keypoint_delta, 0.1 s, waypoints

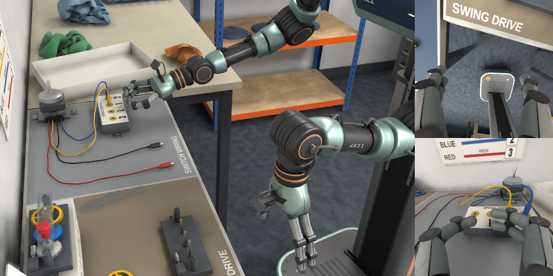R -226 655 1154, -89 26 -37, -38 1 92, 21, tips 0 -20 130, 12 18 131, -12 18 131. L 152 657 634, 0 100 0, -46 0 89, 126, tips 0 75 145, 12 -74 147, -12 -74 147. Base. Camera 724, 1 56 83, 100 -1 0

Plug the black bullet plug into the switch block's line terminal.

R520461451544578497537582503t500500500i500500500m500501500 L500500499 B500500500
